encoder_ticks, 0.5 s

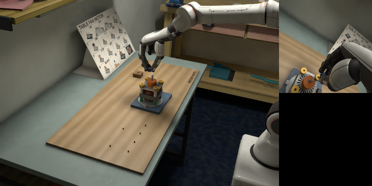R joints 9 -5 107 -11 44 -13, 623 -69 180, 5 -2 -100, 99 -14 5, 4, tips 22 53 176, 34 78 178, 8 79 178, -14 60 79, -31 60 72. Torso joints 335. Base. Camera 213 1103 766, 31 -81 -50, -92 -38 4
2152,1996,3260,1921,2553,1897,4,22,53,176,34,78,178,8,79,178,-14,60,79,-31,60,72,335,0,0,2048

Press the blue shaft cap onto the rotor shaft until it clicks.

2146,1956,3277,1984,2597,1775,0,22,64,173,33,73,176,8,74,176,-14,60,79,-31,60,72,335,0,0,2048
